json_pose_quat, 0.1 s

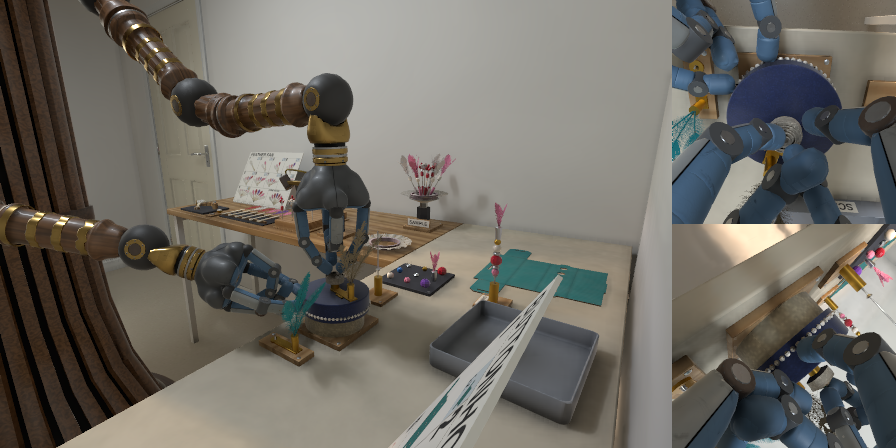R 759 115 61, 79 48 -38, 32 19 93, 0, tips 0 17 153, 28 1 181, 0 -24 112, -27 0 179. L 825 152 126, 1 0 -100, -62 79 0, 0, tips 0 35 179, 12 0 179, 0 24 133, -12 0 179. Base. Camera 1144 -373 356, -50 83 -25, 86 51 -3
{"right": {"position": [0.759, 0.115, 0.061], "rotation": [0.274, 0.409, 0.722, 0.486], "gripper": 0.000, "thumb": [0.000, 0.017, 0.153], "index": [0.028, 0.001, 0.181], "middle": [0.000, -0.024, 0.112], "ring": [-0.027, 0.000, 0.179]}, "left": {"position": [0.825, 0.152, 0.126], "rotation": [0.003, -0.328, 0.945, 0.000], "gripper": 0.000, "thumb": [0.000, 0.035, 0.179], "index": [0.012, 0.000, 0.179], "middle": [0.000, 0.024, 0.133], "ring": [-0.012, 0.000, 0.179]}, "base": [0.000, 0.000, 0.000]}

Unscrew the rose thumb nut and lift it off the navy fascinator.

{"right": {"position": [0.766, 0.116, 0.061], "rotation": [0.275, 0.407, 0.722, 0.487], "thumb": [0.000, 0.019, 0.151], "index": [0.025, 0.003, 0.180], "middle": [0.000, -0.026, 0.113], "ring": [-0.026, 0.003, 0.180]}, "left": {"position": [0.825, 0.152, 0.125], "rotation": [0.002, -0.130, 0.991, 0.000], "thumb": [0.000, 0.035, 0.178]}}
